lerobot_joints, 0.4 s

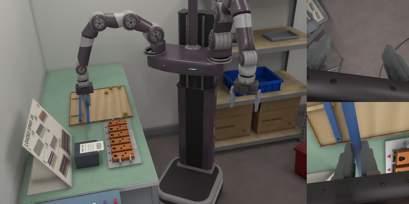R joints 50 55 17 87 -1 21 -85, 333 -509 122, -1 0 -100, -59 81 0, 16. L joints 32 20 24 102 0 34 -32, 375 383 293, 0 0 -100, 0 100 0, 94. Torso joints 859. Base. Camera 1686 585 1031, -79 -39 -48, -42 91 -5
{"right_j1.pos": 49.5, "right_j2.pos": 55.1, "right_j3.pos": 17.5, "right_j4.pos": 86.7, "right_j5.pos": -0.6, "right_j6.pos": 20.9, "right_j7.pos": -84.9, "right_grip.pos": 17, "left_j1.pos": 31.8, "left_j2.pos": 19.8, "left_j3.pos": 24.4, "left_j4.pos": 101.9, "left_j5.pos": -0.1, "left_j6.pos": 34.0, "left_j7.pos": -31.7, "left_grip.pos": 100, "t1.pos": 859.2, "forward.pos": 0.0, "left.pos": 0.0, "turn_left.pos": 0.0}

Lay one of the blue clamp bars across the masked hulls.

{"right_j1.pos": 33.1, "right_j2.pos": 51.1, "right_j3.pos": 20.9, "right_j4.pos": 92.3, "right_j5.pos": -0.6, "right_j6.pos": 15.9, "right_j7.pos": -68.4, "right_grip.pos": 9, "left_j1.pos": 31.9, "left_j2.pos": 19.8, "left_j3.pos": 24.4, "left_j4.pos": 101.9, "left_j5.pos": 0.0, "left_j6.pos": 34.0, "left_j7.pos": -31.9, "left_grip.pos": 100, "t1.pos": 859.3, "forward.pos": -0.2, "left.pos": 0.0, "turn_left.pos": 0.0}
